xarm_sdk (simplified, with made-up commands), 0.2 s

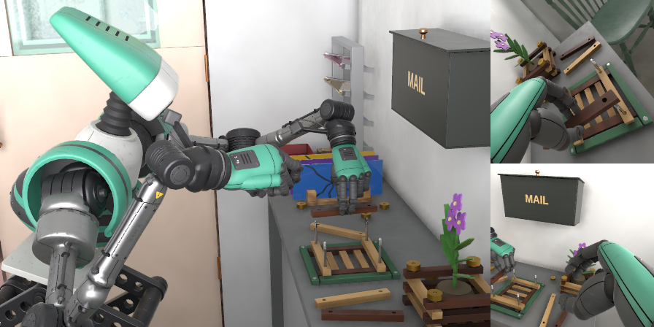R 481 -290 290, 24 66 -71, 90 13 42, 32, tips 15 23 124, 24 70 125, 6 70 125, -10 40 66, -21 39 60. L 611 73 111, 0 0 -100, -24 97 0, 15, tips 15 -31 124, 23 -61 124, 6 -60 125, -10 -43 56, -22 -42 51. Base. Camera 552 -1305 641, -11 95 -29, 99 10 -4
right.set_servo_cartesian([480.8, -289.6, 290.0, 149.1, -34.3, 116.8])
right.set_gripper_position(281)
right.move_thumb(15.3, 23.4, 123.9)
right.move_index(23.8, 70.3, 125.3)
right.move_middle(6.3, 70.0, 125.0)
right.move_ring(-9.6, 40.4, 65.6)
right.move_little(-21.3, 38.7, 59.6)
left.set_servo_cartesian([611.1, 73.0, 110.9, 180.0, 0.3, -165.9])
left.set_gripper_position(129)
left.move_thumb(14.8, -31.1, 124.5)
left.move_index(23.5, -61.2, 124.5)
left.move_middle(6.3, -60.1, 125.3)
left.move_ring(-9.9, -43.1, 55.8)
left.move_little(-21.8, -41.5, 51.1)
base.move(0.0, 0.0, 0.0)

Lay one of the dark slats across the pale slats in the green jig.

right.set_gripper_position(279)
right.move_thumb(15.4, 23.2, 123.9)
right.move_index(23.8, 69.7, 125.3)
right.move_middle(6.2, 70.1, 124.9)
right.move_little(-21.2, 38.6, 59.6)
left.set_servo_cartesian([605.2, 70.2, 106.8, 180.0, -0.2, -170.5])
left.set_gripper_position(0)
left.move_thumb(14.9, -37.3, 123.1)
left.move_index(22.9, -58.6, 123.9)
left.move_middle(6.0, -56.0, 123.8)
left.move_ring(-10.3, -42.7, 55.7)
left.move_little(-21.4, -41.5, 51.1)
